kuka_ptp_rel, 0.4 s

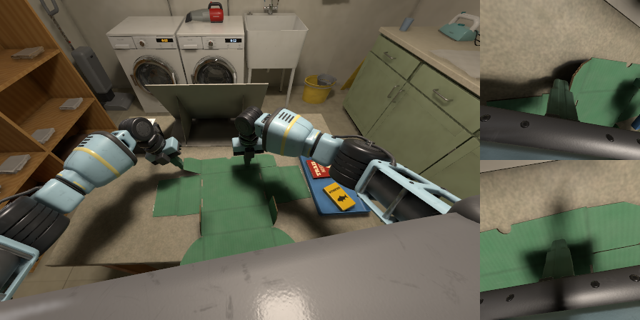R joints 82 16 -73 63 63 -85 48, 573 -118 15, 0 0 -100, -5 -100 0, 0. L joints 76 23 -60 62 78 -78 26, 587 133 33, -2 -41 -91, -4 -91 41, 0. Torso joints 465. Base. Head -10 52. Camera 148 -12 577, 61 -11 -78, -18 -98 0

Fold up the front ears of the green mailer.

R: PTP_REL {A1 0.05, A2 -0.03, A3 -0.01, A4 0.06, A5 -0.03, A6 -0.07, A7 0.09}
R: GRIP(0.1)
L: PTP_REL {A1 0.03, A2 -1.97, A3 0.80, A4 0.36, A5 2.52, A6 1.43, A7 1.25}
L: GRIP(0.3)
